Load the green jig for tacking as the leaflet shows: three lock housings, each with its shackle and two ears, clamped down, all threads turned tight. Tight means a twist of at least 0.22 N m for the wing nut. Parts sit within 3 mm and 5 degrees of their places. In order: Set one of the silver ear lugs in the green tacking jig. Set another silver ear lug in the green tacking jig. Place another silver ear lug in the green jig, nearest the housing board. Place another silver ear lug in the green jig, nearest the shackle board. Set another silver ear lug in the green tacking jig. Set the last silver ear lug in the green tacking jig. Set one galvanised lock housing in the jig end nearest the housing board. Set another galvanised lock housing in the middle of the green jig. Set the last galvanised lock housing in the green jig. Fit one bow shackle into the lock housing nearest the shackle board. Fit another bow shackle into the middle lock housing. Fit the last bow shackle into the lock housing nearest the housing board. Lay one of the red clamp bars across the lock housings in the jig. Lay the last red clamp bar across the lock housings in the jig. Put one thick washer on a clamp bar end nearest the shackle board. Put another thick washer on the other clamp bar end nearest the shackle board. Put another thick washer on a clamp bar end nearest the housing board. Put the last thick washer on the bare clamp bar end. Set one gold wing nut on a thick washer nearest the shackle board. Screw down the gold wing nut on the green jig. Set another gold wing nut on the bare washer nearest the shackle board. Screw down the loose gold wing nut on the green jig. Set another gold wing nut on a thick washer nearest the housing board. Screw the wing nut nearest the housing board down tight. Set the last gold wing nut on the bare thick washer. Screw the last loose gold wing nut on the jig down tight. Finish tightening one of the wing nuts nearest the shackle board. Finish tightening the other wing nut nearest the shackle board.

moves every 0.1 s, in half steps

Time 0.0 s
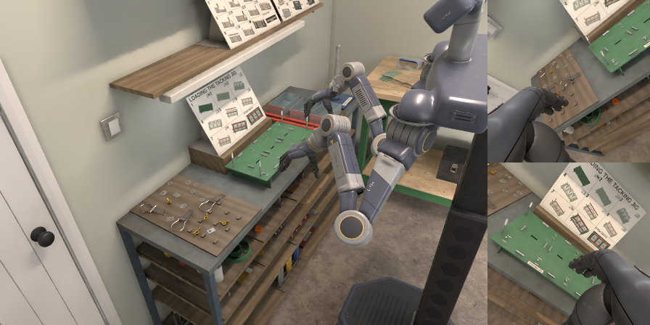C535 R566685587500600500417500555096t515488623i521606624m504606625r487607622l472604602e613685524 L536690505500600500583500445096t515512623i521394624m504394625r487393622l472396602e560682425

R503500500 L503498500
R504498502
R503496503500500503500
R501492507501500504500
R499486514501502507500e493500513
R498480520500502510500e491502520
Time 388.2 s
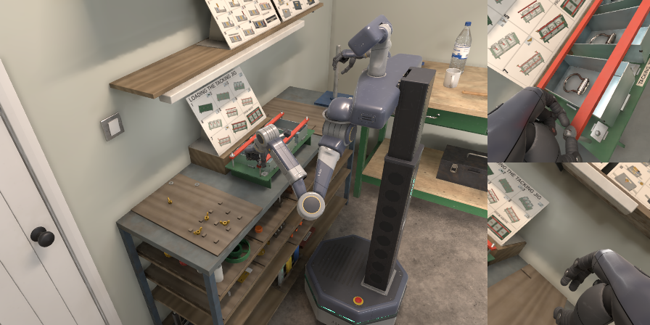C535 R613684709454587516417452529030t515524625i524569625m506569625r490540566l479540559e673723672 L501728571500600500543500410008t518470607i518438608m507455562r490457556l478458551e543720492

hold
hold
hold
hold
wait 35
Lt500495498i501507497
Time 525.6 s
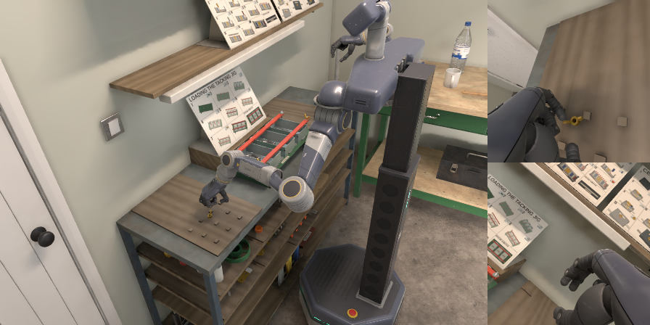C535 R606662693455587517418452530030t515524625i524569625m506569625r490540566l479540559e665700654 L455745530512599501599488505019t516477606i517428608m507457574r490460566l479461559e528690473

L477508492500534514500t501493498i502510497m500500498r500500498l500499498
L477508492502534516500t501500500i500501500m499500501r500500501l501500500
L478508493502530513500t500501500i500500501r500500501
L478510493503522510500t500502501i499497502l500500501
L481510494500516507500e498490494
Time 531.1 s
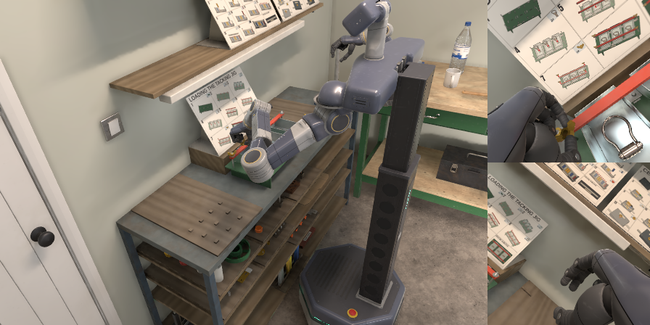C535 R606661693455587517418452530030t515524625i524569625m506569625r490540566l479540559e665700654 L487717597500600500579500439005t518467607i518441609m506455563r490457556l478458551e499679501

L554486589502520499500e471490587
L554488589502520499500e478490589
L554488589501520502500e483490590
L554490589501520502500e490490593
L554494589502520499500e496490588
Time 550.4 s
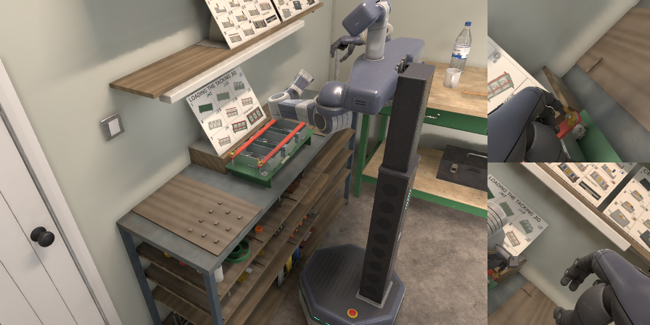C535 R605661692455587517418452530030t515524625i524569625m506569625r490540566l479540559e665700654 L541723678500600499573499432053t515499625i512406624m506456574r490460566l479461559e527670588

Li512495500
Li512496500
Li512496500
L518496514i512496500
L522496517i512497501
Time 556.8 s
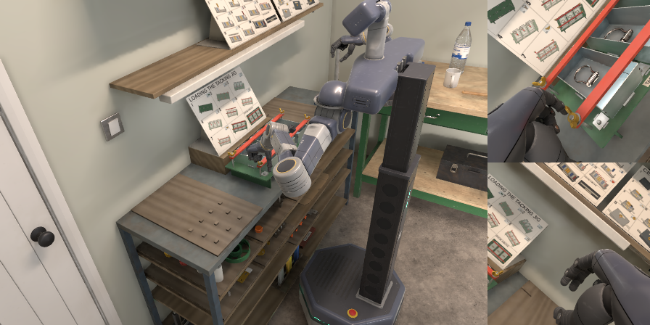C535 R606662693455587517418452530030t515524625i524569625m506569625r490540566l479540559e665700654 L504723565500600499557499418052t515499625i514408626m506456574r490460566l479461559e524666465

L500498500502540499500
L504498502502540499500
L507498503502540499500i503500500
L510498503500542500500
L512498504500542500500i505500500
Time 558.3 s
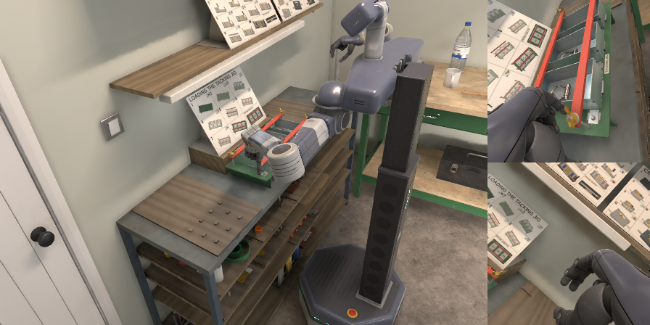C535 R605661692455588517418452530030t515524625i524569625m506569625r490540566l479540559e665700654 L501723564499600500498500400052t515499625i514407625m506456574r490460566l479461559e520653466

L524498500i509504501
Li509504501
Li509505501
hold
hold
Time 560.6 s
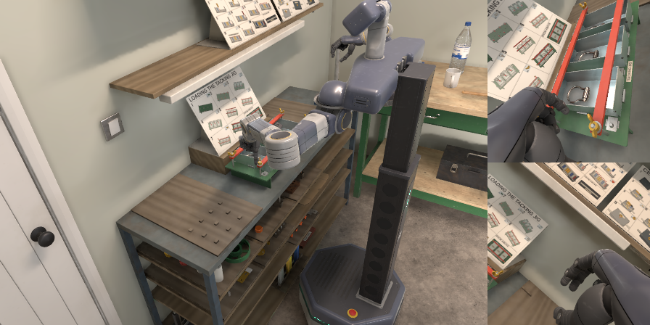C535 R606662693455588517418452530030t515524625i524569625m506569625r490540566l479540559e665700654 L496713568500600499516500401052t515499625i516409626m506456574r490460566l479461559e517643469

L489496525500452500500
L489496525500452500500
L489498523502450499500
L488500521503450500500
L488500521501450502500e464526535
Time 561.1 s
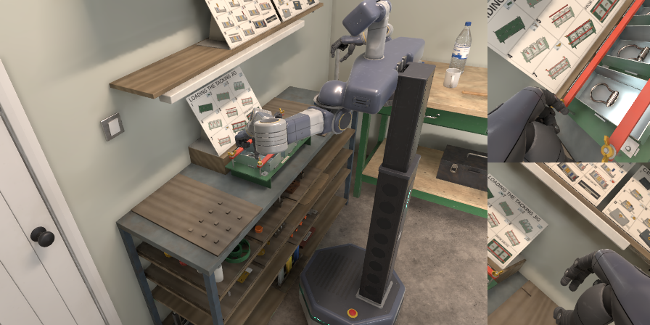C535 R606662693455587517418452530030t515524625i524569625m506569625r490540566l479540559e665700654 L493713574500600499554499416051t515499625i515409625m506456574r490460566l479461559e509638477

L488500521501448502500e459526546
L488500521501450502500e459528553
L489502523501450502500e457526557
L488504521500450500500e459520566
L488504521500450500500e462518574
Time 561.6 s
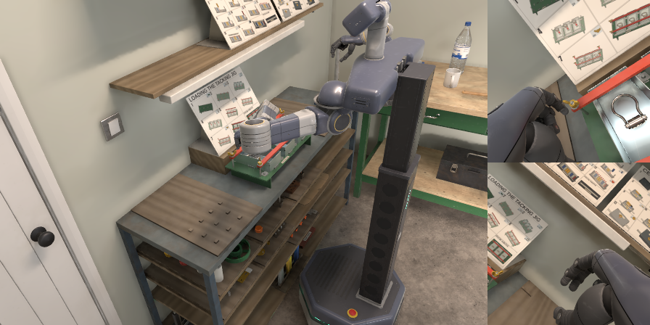C535 R606661693454587517418452530030t515524625i524569625m506569625r490540566l479540559e665700654 L489713581500600500588500453051t515499625i515409625m506456574r490460566l479461559e498645492

L487504524500452500500e466518573
L487504526500452500500e470518575
L487504526500458500500e477512575
L486504525500466500500
L488506521500476500500
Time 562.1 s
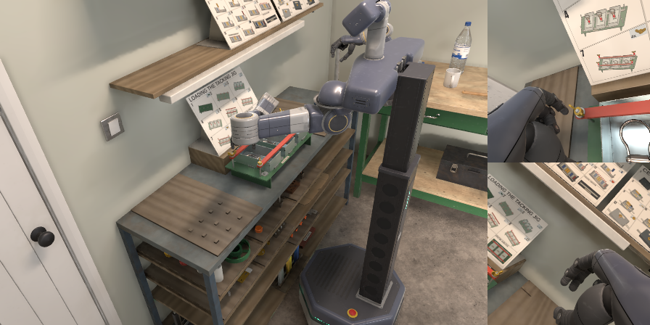C535 R606662693454587517418452530030t515524625i524569625m506569625r490540566l479540559e665700654 L485715588500600500600500492051t515499625i515409625m506456574r490460566l479461559e491649511

L490506517500486500500
L494502509
hold
hold
L498504487
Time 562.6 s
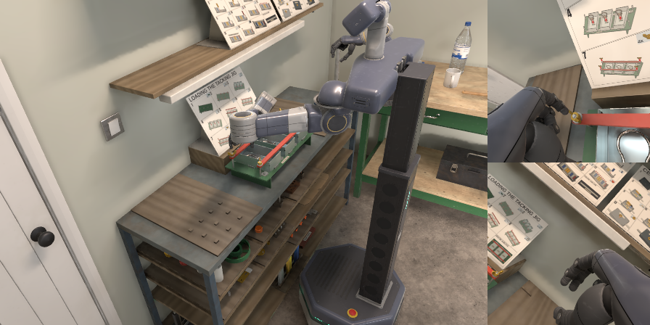C535 R606662693454587517418452530030t515524625i524569625m506569625r490540566l479540559e665700654 L483715591500600500600500498051t515499625i515409625m506456574r490460566l479461559e490651515

L497510478
L498518477
L499524481
L499526488
L499526496
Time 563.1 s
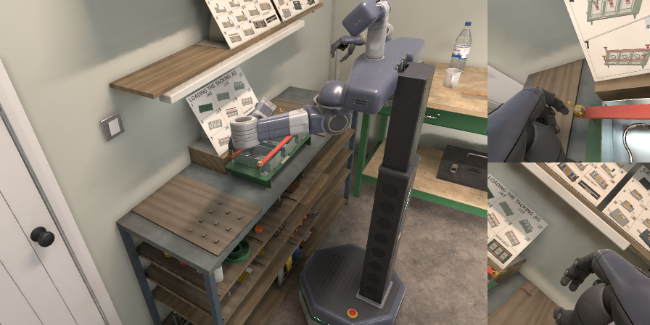C535 R606662693454587517418452530030t515524625i524569625m506569625r490540566l479540559e665700654 L483721587500600500600500498051t515499625i515409625m506456574r490460566l479461559e491653511

L496516501e499502506
L491504501
L487498502
L489498505
L491498509
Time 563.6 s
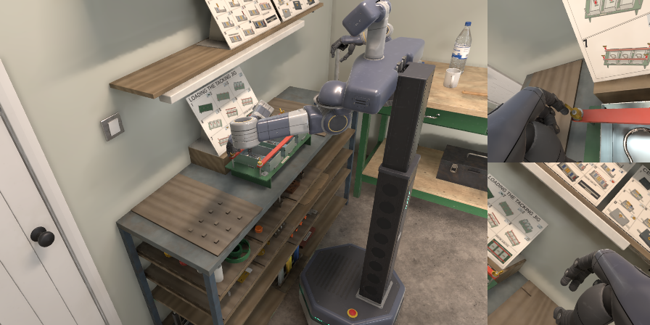C535 R606662693454587517418452530030t515524625i524569625m506569625r490540566l479540559e665700654 L480723588500600500600500498051t515499625i515409625m506456574r490460566l479461559e491654512

L494498512
L495498511501510502500i501497500
L497498510501520502500i502495500
L497498510500530500500i504494500
L497498510502540499500i505493500e507486468
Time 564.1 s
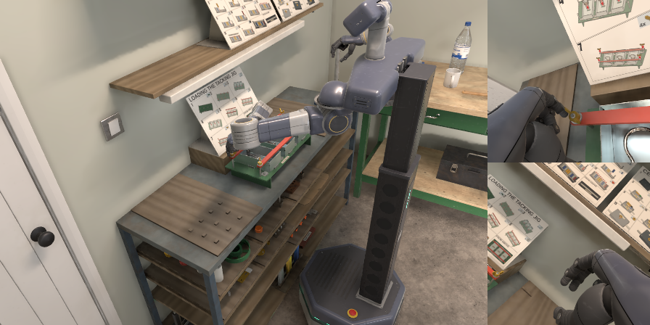C535 R606661692454587517418451530030t515524625i524569625m506569625r490540566l479540559e665700654 L479723588500600499599500487050t515499625i512412626m506456574r490460566l479461559e491653510

L500498510502544499500e509484461
L504498509502544499500i506492499e511484463
L507498510503546500500i507492499e513488466
L508498511503544500500i508492499e512490469
L509498516502530499500i508492500e506492481
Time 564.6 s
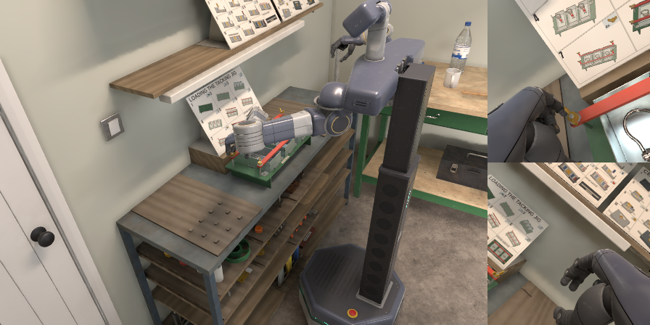C535 R605661692455587517418452530030t515524625i524569625m506569625r490540566l479540559e665700654 L478723586499600499589500455051t515499625i512410625m506456574r490460566l479461559e495650499

L511496519502516499500i509492500
L512498521i510492500
hold
Li510493500
hold
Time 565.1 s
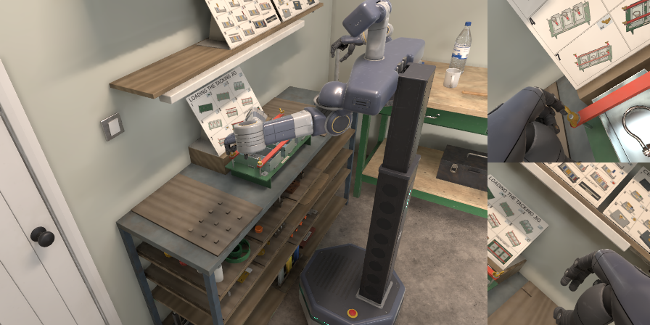C535 R605661692455587517418452530030t515524625i524569625m506569625r490540566l479540559e665700654 L478723586499600500588500452052t515499625i514408626m506456574r490460566l479461559e495649499

Li510493500
Li510493499
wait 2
Rt500492500i500508500m500508501 L509498516t500510500i512482498
Rt500484500i500517500m500517501 L505498511t500513498i513476494
Rt500477500i500524500m500523500 L503498505i513476493
Rt500474499i500526499m500526499 L502498503i511483492
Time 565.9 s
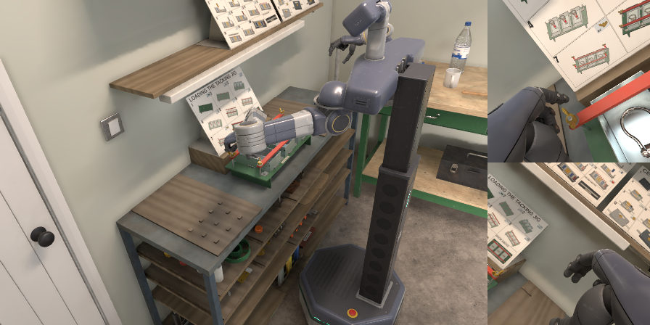C535 R606662693455588517418452531069t515505625i524590626m506589626r490540566l479540559e665700654 L478723587500600500586501449073t515511623i526388622m506456574r490460566l479461559e495649498

Rt500478498i500520498m500521499 L500500486i495500500
Rm500513500 L503496480i489506502
L503480483i491507502
L501460492i494505501e505468497
L498438494500502500500e510450493
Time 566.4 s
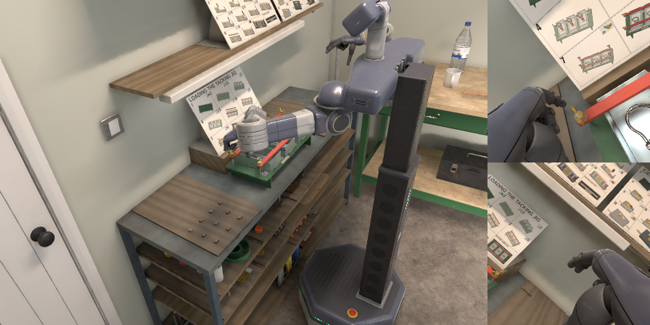C535 R606661692455587517418452530096t515488623i524605624m506607625r490540566l479540559e665700654 L478717584500600500586500448072t515512623i516394623m506456574r490460566l479461559e497645494

L493420490500504500500i499500500e518450480
L485412472500506500500e529474455
L475414451500506500500e539484441
L463428431500508500500e549482434
L455442419500510500500e556482433
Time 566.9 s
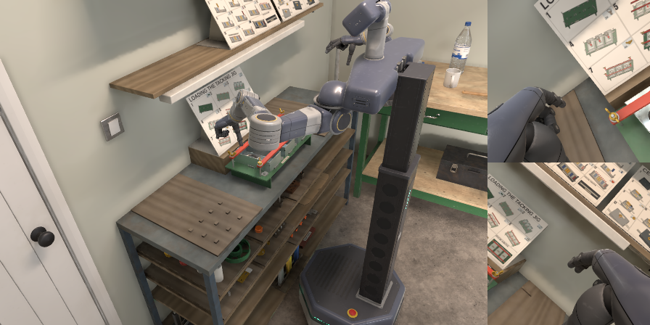C535 R606661693454587517418451530096t515488623i524605624m506607625r490540566l479540559e665700654 L471696572499600500582500443072t515512623i515394623m506456574r490460566l479461559e506637482

L451456414500510500500
L450468413500510500500
L448478409500510500500
L447484408500510500500e539524462
L450490413500508500500e530518474
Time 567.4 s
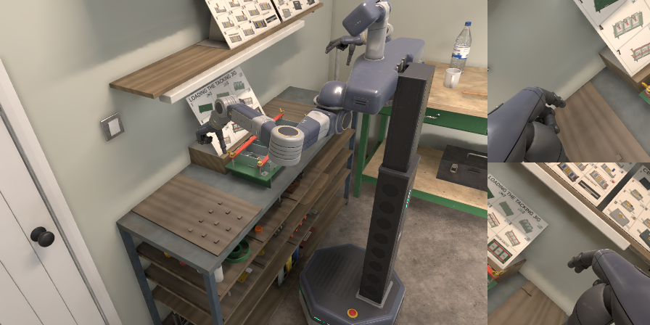C535 R606662693455588517418452530096t515488623i524605624m506607625r490540566l479540559e665700654 L458689551500600501577500437072t515512623i515394623m506456574r490460566l479461559e520640467

L456492421500506500500
L466496438498504501500
L477498457
L489500478
hold
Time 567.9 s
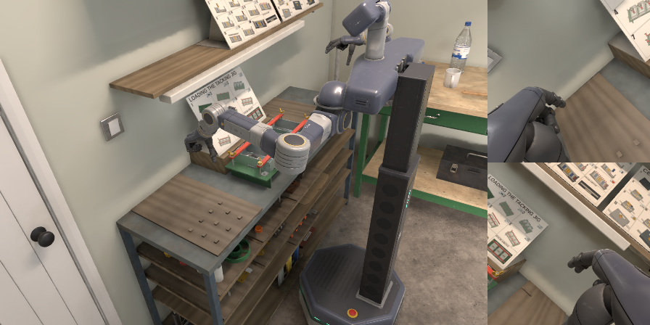C535 R606661692455587517418452530096t515488623i524605624m506607625r490540566l479540559e665700654 L449688537500600500575500434072t515512623i515394623m506456574r490460566l479461559e523645464

L503498500500500500500
hold
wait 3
R504500499 L503500500
hold
hold
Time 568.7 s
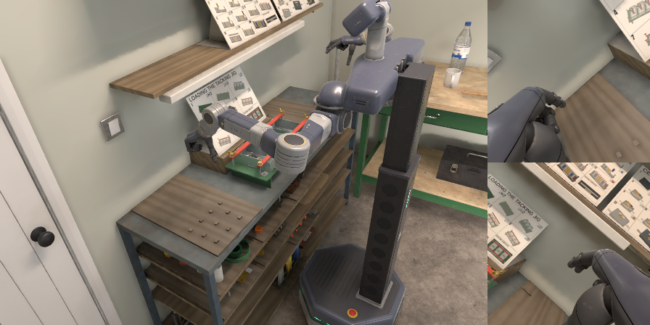C535 R606662693455587517418452530096t515488623i524605624m506607625r490540566l479540559e665700654 L449688537500600500575500434072t515512623i515394623m506456574r490460566l479461559e523645464

hold
hold
hold
hold
hold
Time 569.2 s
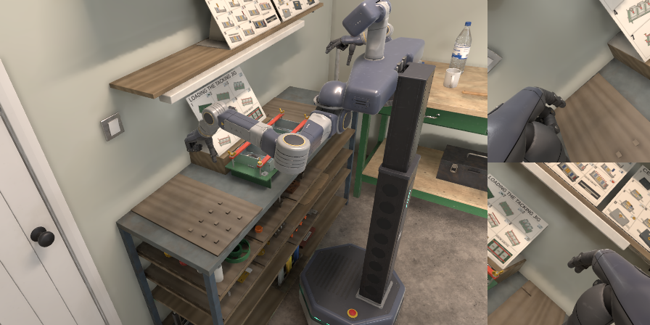C535 R606662693455587517418452530096t515488623i524605624m506607625r490540566l479540559e665700654 L449688537500600500575500434072t515512623i515394623m506456574r490460566l479461559e523645464

hold
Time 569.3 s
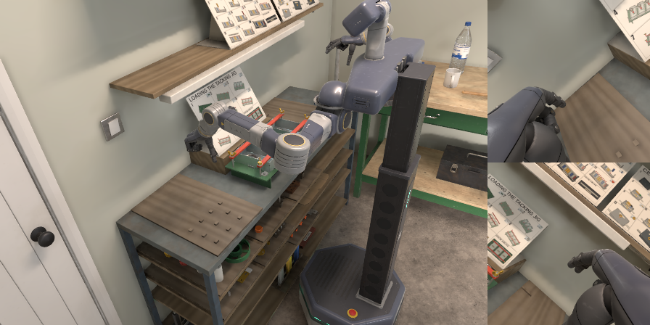C535 R606662693455587517418452530096t515488623i524605624m506607625r490540566l479540559e665700654 L449688537500600500575500434072t515512623i515394623m506456574r490460566l479461559e523645464

hold
hold
hold
hold
hold
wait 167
done
